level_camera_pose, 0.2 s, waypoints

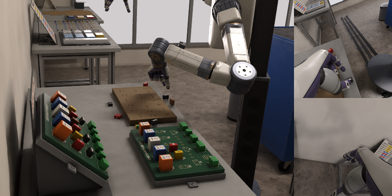R -144 227 1930, 0 100 0, -99 0 17, 96, tips 15 -12 123, 21 106 124, 4 106 125, -13 107 122, -28 104 102. L 99 483 1490, 32 94 11, 34 0 -94, 13, tips 15 -27 124, 15 -66 125, 7 -44 75, -10 -41 66, -22 -39 60. Base. Camera 554, 1 35 94, 100 -4 0
R464557733500600500401500517096t500500500i500500500m500500500r500500500l500500500 L525621622532594511534500406013t500500500i500500500m500500500r500500500l500500500 B500500500

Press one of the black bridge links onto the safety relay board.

R464557732 L525626622532594511534500406007t500495499i500505499r500500499
